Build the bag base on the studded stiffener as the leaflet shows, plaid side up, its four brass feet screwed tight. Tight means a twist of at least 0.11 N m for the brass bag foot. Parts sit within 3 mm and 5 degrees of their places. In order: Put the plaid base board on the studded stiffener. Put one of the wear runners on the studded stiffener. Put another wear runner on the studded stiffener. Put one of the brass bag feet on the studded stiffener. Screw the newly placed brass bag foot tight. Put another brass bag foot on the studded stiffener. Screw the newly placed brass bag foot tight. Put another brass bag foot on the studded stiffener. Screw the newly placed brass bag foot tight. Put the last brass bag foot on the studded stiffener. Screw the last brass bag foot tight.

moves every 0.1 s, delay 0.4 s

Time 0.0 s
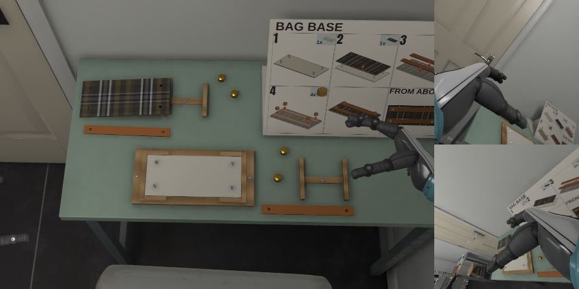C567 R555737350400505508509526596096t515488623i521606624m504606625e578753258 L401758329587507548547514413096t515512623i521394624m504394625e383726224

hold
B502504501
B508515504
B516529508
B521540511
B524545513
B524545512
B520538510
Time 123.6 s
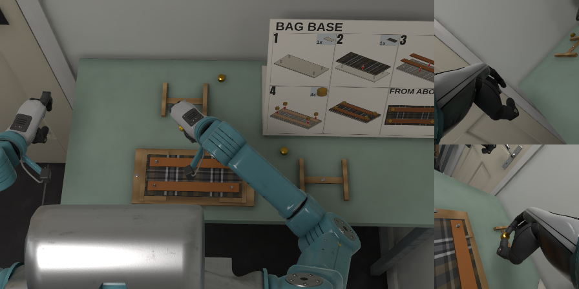C567 R474808391491598520439479576004t518532606i518560608m507544563e548784319 L401796393509591541481542411019t517477606i517430608m506457574e337749304

R484507486494489496500
R489505490496492497500
R493503493497495498500
R496501496498497499500
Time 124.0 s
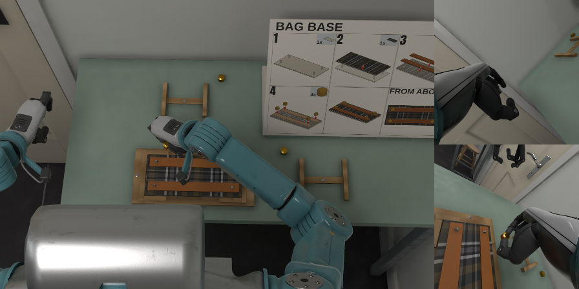C567 R465812383496600506422493562004t518532606i518560608m507544563e545781324 L401796393509591541481542411019t517477606i517430608m506457574e337749304

R497501498
R498501499
hold
Rt499503498i502492496m500501500
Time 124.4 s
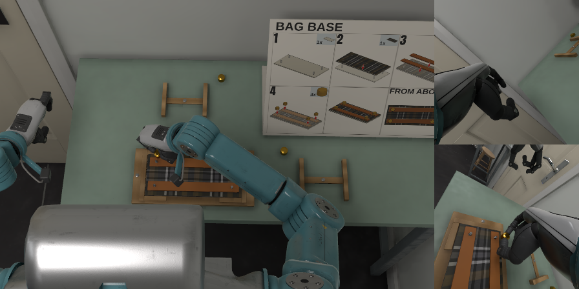C567 R461814378500600500416500554004t518532606i518560608m507544563e541780327 L401796393509591541481542411019t517477606i517430608m506457574e337749304

hold
hold
hold
R500501499
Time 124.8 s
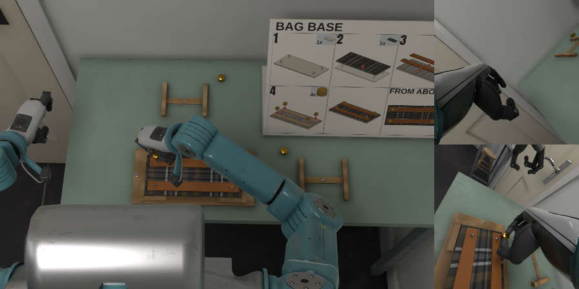C567 R460814378500600500415500553004t518532606i518560608m507544563e540780327 L401796393509591541481542411019t517477606i517430608m506457574e337749304

R499503498
R499504498500499500500
R498504498
R499505498
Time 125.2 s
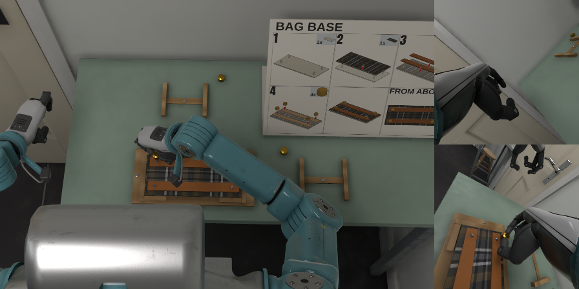C567 R460814378500600500415500553005t518532606i519560608m507545563e540780327 L401796393509591541481542411019t517477606i517430608m506457574e337749304

R499505498
R499505499
R499505499
R500505500
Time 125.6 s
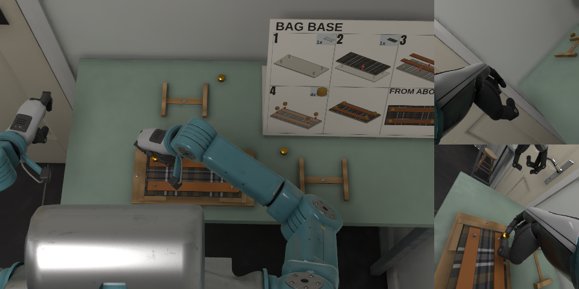C567 R460816377500600500415500552005t518532606i519560608m507545563e540780327 L401796393509591541481542411019t517477606i517430608m506457574e337749304

R500505500
R500504500
hold
R500501500
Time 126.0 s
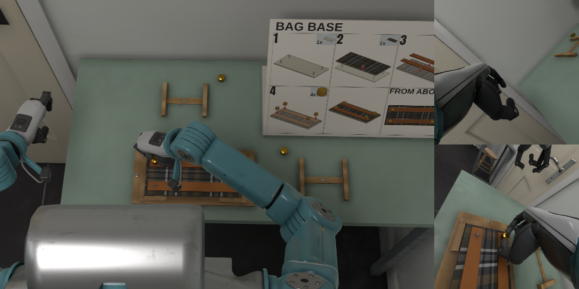C567 R459818377500600500415500552005t518532606i519560608m507545563e540781326 L401796393509591541481542411019t517477606i517430608m506457574e337749304

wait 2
Rt501504498i501497498m500500501
Rt500498500i500504500m500500502
Rt499498500i501505500m500500503
Rt496498500i504503500
R500500500t492500500i507500500m500500502
Rt491502500i509497500m500500502
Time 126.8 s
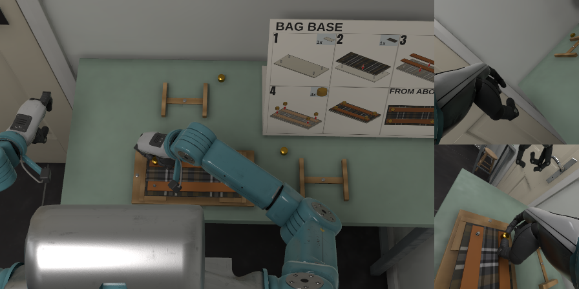C567 R459819377500600500415500552005t518532606i519560608m507545563e540781325 L401796393509591541481542411019t517477606i517430608m506457574e337749304

Ri506496500
Rt498504499i501494499m500500502
Rt503508499i496492498
Rt506510498i495490497
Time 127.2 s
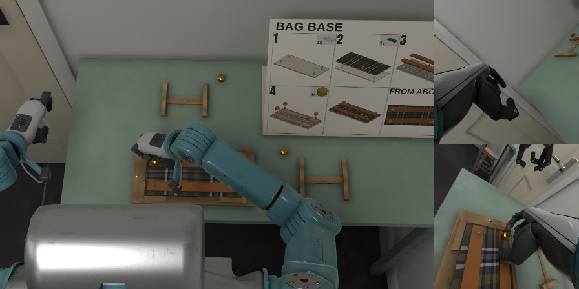C567 R459820377500600500415500552009t514531606i523564608m507545566e539782325 L401796393509591541481542411019t517477606i517430608m506457574e337749304

Rt506506498i495493497
Rt506506498
Rt507506497
Rt507506497i496493496m500500501
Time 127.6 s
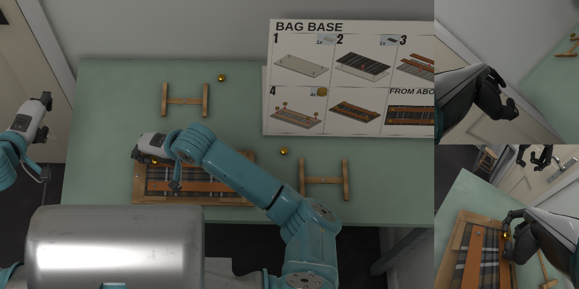C567 R459820377500600500415500552001t509535605i528558607m507545568e540782325 L401796393509591541481542411019t517477606i517430608m506457574e337749304

Rt507506496i496493496
Rt507507496i496493496
Rt506507496i496493496
Rt506508496
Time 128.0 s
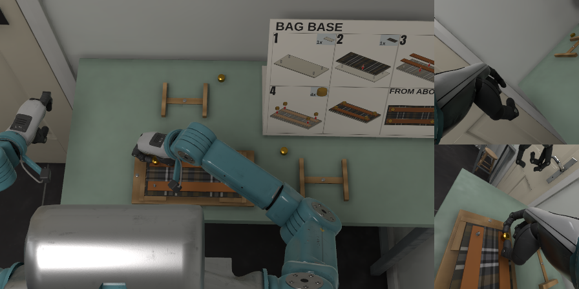C567 R459819377500600500415500552002t511534607i525558609m507545568e540781325 L401796393509591541481542411019t517477606i517430608m506457574e337749304

hold
Rt502499499i499500499
Rt502498499i500504499
Rt501497500
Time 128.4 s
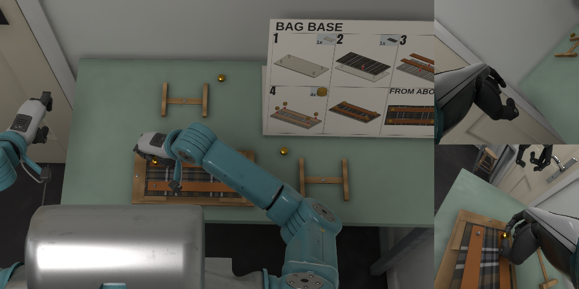C567 R459820377500600500415500552004t516533607i520560609m507545569e540781325 L401796393509591541481542411019t517477606i517430608m506457574e337749304

Rt498498500i502503500
Rt492500500i506501500
Rt489501500i510498500
Rt489502500i509496500
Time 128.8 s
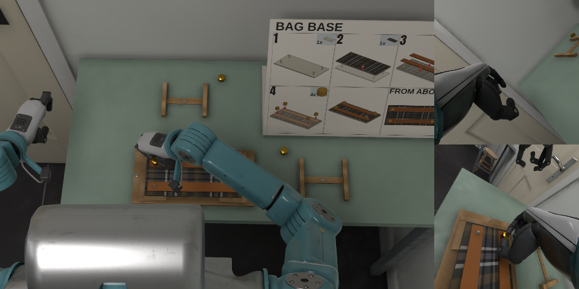C567 R459820377500600500415500552006t519532606i518562608m507545569e540782325 L401796393509591541481542411019t517477606i517430608m506457574e337749304

Rt495503500i504495500
Rt501507499i498493499
Rt505510498i495491497
Rt506507498i495492497
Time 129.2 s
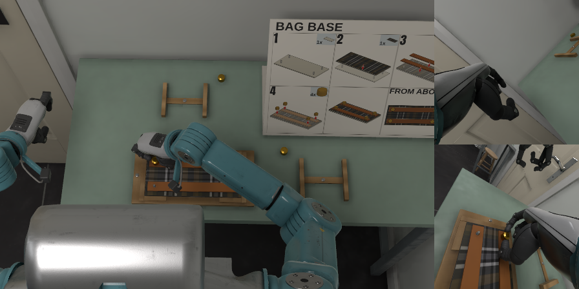C567 R459820377500600500415500552008t513531606i524564608m507545569e540782325 L401796393509591541481542411019t517477606i517430608m506457574e337749304

Rt506506498
Rt506505497
Rt507505497i496493496
Rt508505497
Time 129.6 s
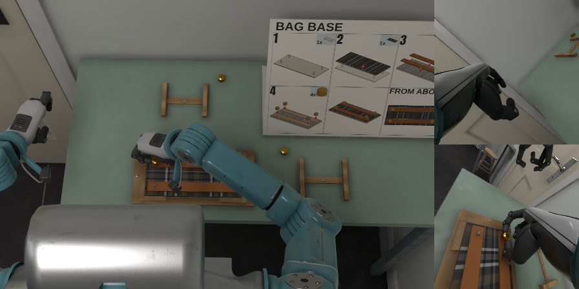C567 R459820377500600500415500552001t509536606i527558608m507545569e539782325 L401796393509591541481542411019t517477606i517430608m506457574e337749304

Rt508506497i495493496
Rt508507496
Rt507507496
Rt506508496i499492496
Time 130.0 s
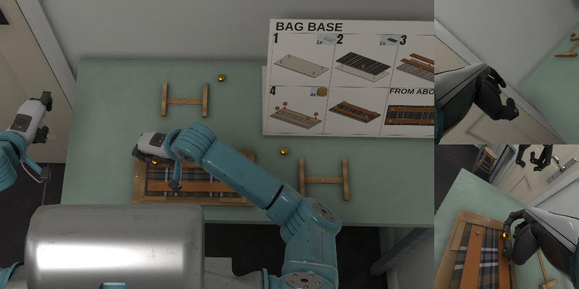C567 R459819377500600500415500552002t511535606i525559609m507545569e539781326 L401796393509591541481542411019t517477606i517430608m506457574e337749304

Rt503499499i499500499
Rt502498499i498503499
Rt502497499i499505499
Rt500498500i500503500
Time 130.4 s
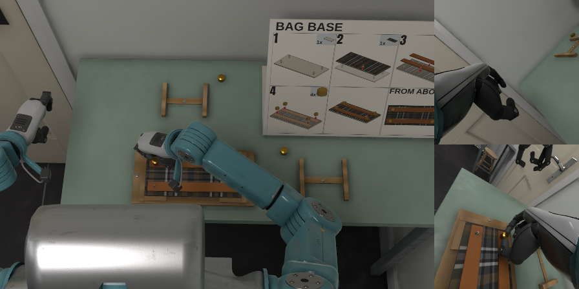C567 R459819377500600500415500552004t517533607i520560609m507545569e540781326 L401796393509591541481542411019t517477606i517430608m506457574e337749304

Rt495499500i505501500
Rt489501500i509498500
Rt488502500i510496500
Rt492503500i506495500
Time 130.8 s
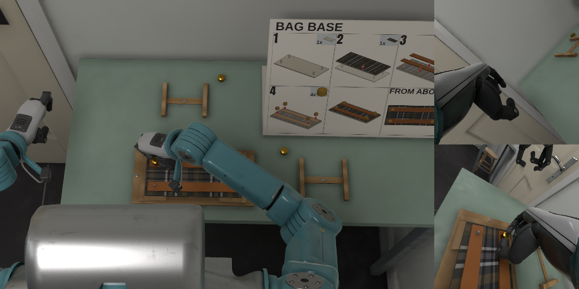C567 R459820377500600500415500552008t520531606i518563608m507545569e540782325 L401796393509591541481542411019t517477606i517430608m506457574e337749304

Rt499505500i501494499
Rt504509498i496492497
Rt506510497i495491496
Rt506506498i496493497
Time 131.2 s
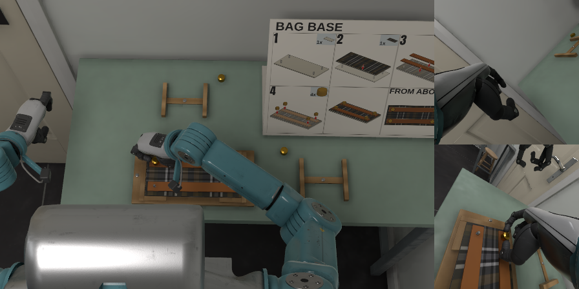C567 R459820377500600500415500552008t510531606i526563608m507545569e540782325 L401796393509591541481542411019t517477606i517430608m506457574e337749304

Ri495493497
Rt507505497i495493496
Rt507505497i495493496
Rt507506496i496493495
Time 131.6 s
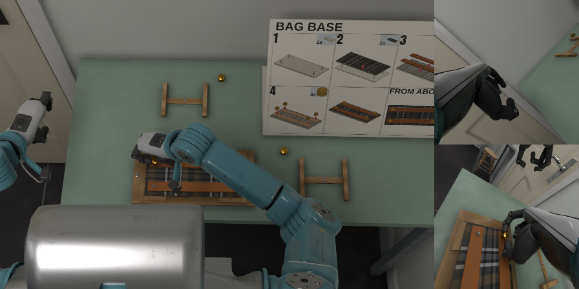C567 R459820377500600500415500552001t509536606i527558608m507545569e539782325 L401796393509591541481542411019t517477606i517430608m506457574e337749304

Rt507507496i496493495
Ri497492496
Rt506507496
hold
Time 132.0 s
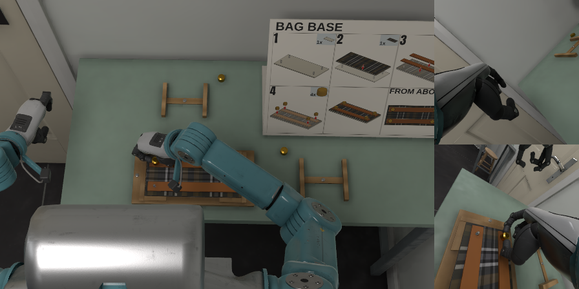C567 R459819377500600500415500552003t513534607i524559609m507545569e540781325 L401796393509591541481542411019t517477606i517430608m506457574e337749304

Rt503499499i499501499
Rt502497499i499504499
hold
Rt497498500i503503500
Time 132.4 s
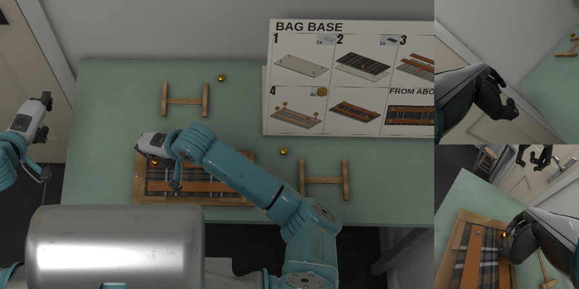C567 R459820377500600500415500552004t517533607i519560609m507545569e540781325 L401796393509591541481542411019t517477606i517430608m506457574e337749304

R500500500t491500500i507500500
Rt488502500i510497500
Rt490503500i508496500
Rt496504500i503494499
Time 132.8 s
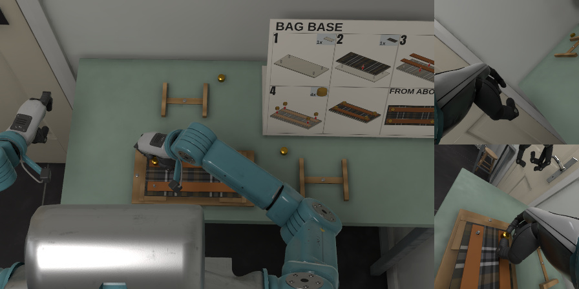C567 R459820377500600500415500552008t520531606i518563608m507545569e540782325 L401796393509591541481542411019t517477606i517430608m506457574e337749304

Rt502507499i497492498
Rt506509498i495491497
Rt506507498
Rt506505498i496493497
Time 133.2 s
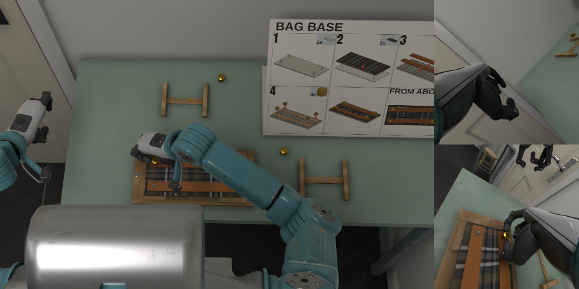C567 R459820377500600500415500552006t509532606i528562608m507545569e540782325 L401796393509591541481542411019t517477606i517430608m506457574e337749304

Rt507505497
Rt507505497i495493496
Rt508505497i495493496
Rt508506497i495493496
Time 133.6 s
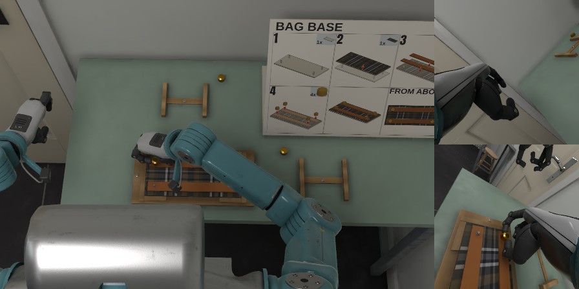C567 R459820377500600500415500552001t509536606i527558608m507545569e540781325 L401796393509591541481542411019t517477606i517430608m506457574e337749304

Rt508507496
Ri498492496
Rt505508496
Rt502499500i498500500
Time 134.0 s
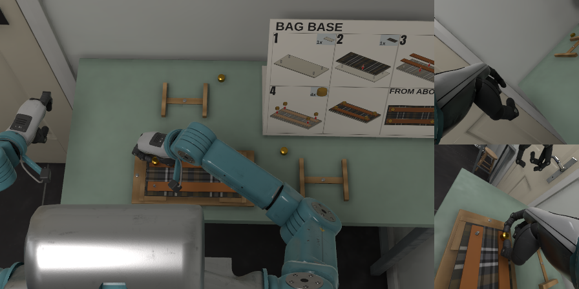C567 R459819377500600500415500552003t512534606i524560609m507545569e540781325 L401796393509591541481542411019t517477606i517430608m506457574e337749304

Rt502498499i498503499
Rt502497499i499504499
Rt499498499i501503499
Rt494499500i506501500
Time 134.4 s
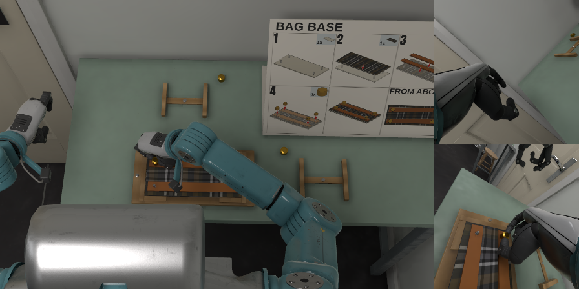C567 R460820377500600500415500552004t518533606i519560609m507545569e540781325 L401796393509591541481542411019t517477606i517430608m506457574e337749304

Rt489501500i510498500
Rt489502500i510496500
Rt493503500i505495500
Rt500506500i499493499
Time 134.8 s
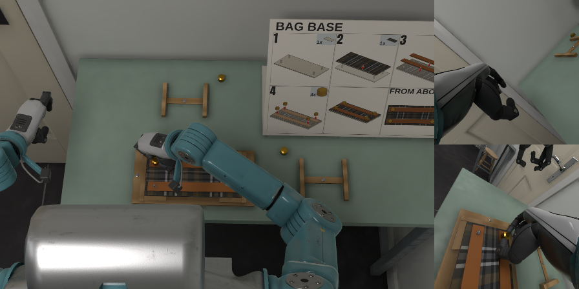C567 R459820376500600500415500552009t520530605i518564608m507545569e540782325 L401796393509591541481542411019t517477606i517430608m506457574e337749304

Rt504509498i495491497
Rt506509498i495491497
Rt506506498i496493497
Ri496493496
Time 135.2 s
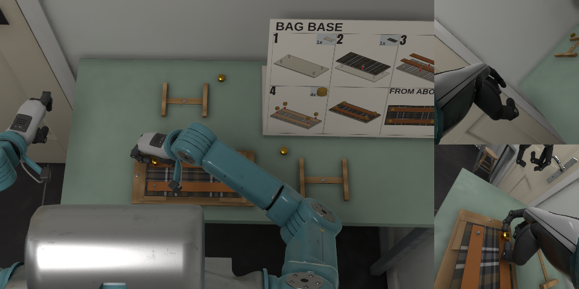C567 R459820377500600500415500552006t508532606i529561608m507545569e540782325 L401796393509591541481542411019t517477606i517430608m506457574e337749304

Rt507505497i495493495
Rt507505497
Rt508506496i495493495
Ri495493495
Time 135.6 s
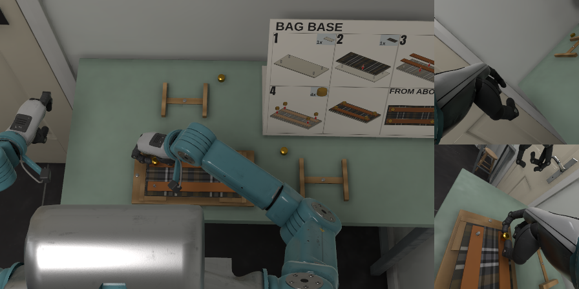C567 R459819377500600500415500552001t510536606i527558609m507545569e540781325 L401796393509591541481542411019t517477606i517430608m506457574e337749304

Rt507507496
Ri498492496
hold
Rt502498500i499501500
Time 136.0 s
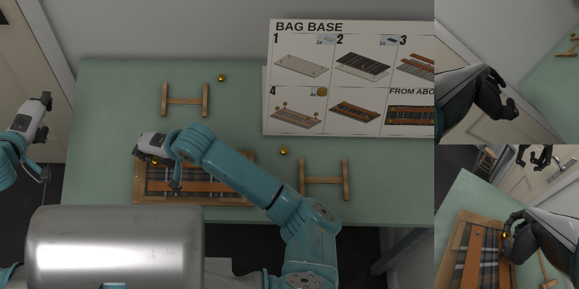C567 R459820377500600500415500552003t514534607i524560609m507545569e540781325 L401796393509591541481542411019t517477606i517430608m506457574e337749304

Rt502497500i499504500
Rt500497499
Rt496499499i503502499
Rt491500500i508499500
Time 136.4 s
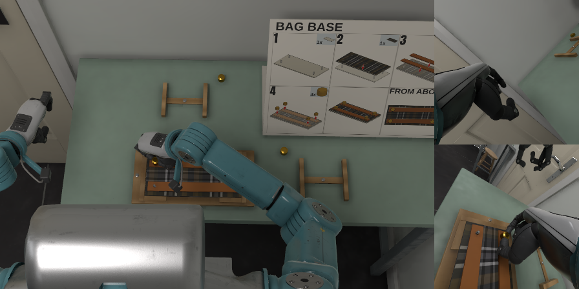C567 R460820377500600500415500552004t519533606i519561609m507545569e540782325 L401796393509591541481542411019t517477606i517430608m506457574e337749304

Rt488502501i510497500
Rt491503501i508496500
Rt497505500i502494499
Rt503508498i497492497
